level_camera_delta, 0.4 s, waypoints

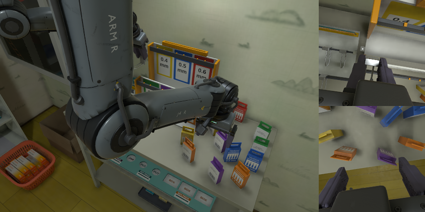R 179 562 494, 7 99 12, 85 0 -52, 94. L -83 466 898, 22 92 31, 85 -2 -53, 25. Base. Camera 753, -1 65 76, 100 1 0

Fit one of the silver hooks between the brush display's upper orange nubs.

R500500500 L574445522500500502495
